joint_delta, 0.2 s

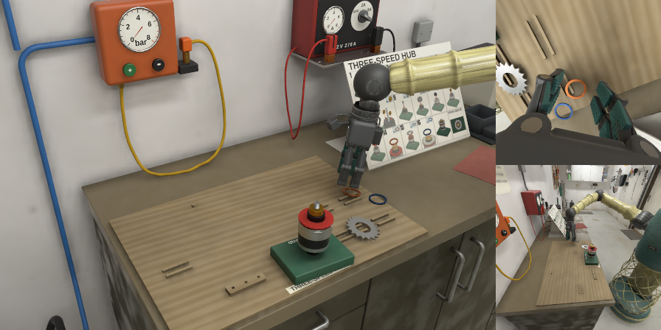R joints 142 69 31 109 -71 -69 1, 655 -463 62, 5 16 -99, 46 -88 -12, 59. Torso joints 590. Camera 251 450 654, 53 -68 -51, -78 -62 1

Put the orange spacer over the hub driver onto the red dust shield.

R514498484508486510598500
